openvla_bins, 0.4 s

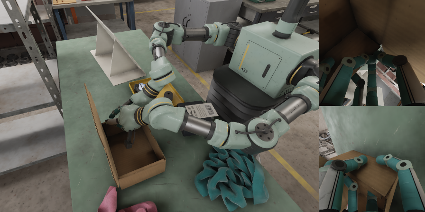R -124 63 734, -57 73 37, 82 51 25, 24, tips 0 -19 147, 16 10 146, -18 11 147. L -176 53 675, -78 13 62, -60 16 -79, 2, tips 0 13 148, -1 1 140, -11 -6 148. Base. Camera 1460, 3 -71 -71

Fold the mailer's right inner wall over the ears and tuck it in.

127 128 129 128 128 128 12 128 128 128 128 128 128 128 127 128 138 102 102 128 128 128 74 128 131 128 130 127 127 125 127 128 128 128 128
